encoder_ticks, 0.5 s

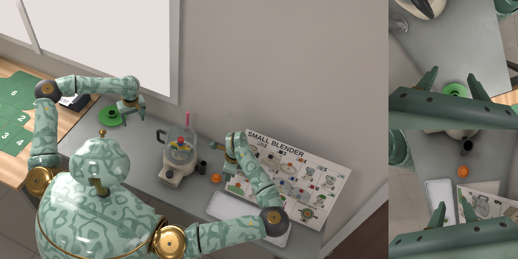R joints 129 60 -106 111 -112 112 -85, 467 -298 167, 1 0 -100, 99 12 1, 38. L joints 135 31 -122 93 146 -92 128, 533 178 164, 0 0 -100, -77 64 0, 70. Torso joints 252. Base. Camera -243 -409 1318, 58 22 -78, 42 -91 5
3512,2729,839,3307,774,3327,1086,38,3586,2403,662,3108,3706,1002,3509,70,252,0,0,2048

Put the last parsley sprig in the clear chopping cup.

3488,2965,774,3337,668,3304,998,38,3586,2403,662,3108,3706,1001,3510,70,252,0,0,2048
